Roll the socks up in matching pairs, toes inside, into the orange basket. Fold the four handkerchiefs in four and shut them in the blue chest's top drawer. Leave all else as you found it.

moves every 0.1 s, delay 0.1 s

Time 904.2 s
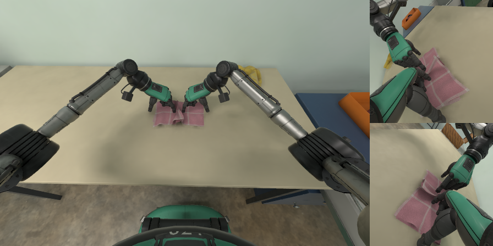C554 R514613351503600506400503501066t515488623i516594627m507543574r490540566l479539560e583574284 L481613352496600505400496500066t515512623i515405626m506456574r490460566l478460559e417569282 E500545

Ri501505499
R500504500
Ri501504499 Li501501500
Rt500505502i500500501 Li501500500
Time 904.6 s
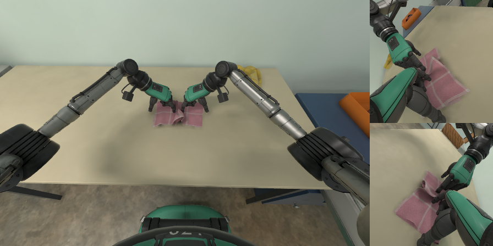C554 R513613351503600506400503501067t515488623i516596626m507543574r490540566l479539560e583574284 L481613352496600505400496501065t515512623i515406627m506456574r490460566l478460559e417569282 E500545

R501499500t500507502i500500501 L499500500
R501492500 L498493500i500499500
R502487500t500503500i500501500 L498487501
R502483500i500502499 L499483501i500493499
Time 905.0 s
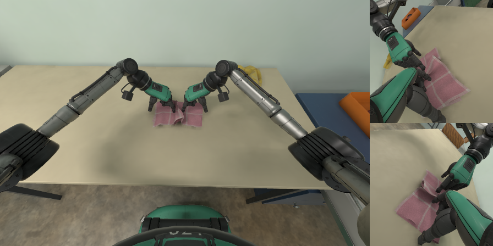C554 R514612351504600505400504501061t515494625i515596627m507543574r490540566l479539560e583573283 L481612351496600505400496500066t515512623i516406627m506456574r490460566l478460559e417568281 E500545

R503483500 L499482500i499490498
R502483500t500501500i500505499 L499483499t500495501i499496499
R498487499502500500500t500506500i499500499 L492485497499496500500t500489501i499508500
R494493498504500500500t500512500i499495499 L484488494499490499500t500485501i500514501
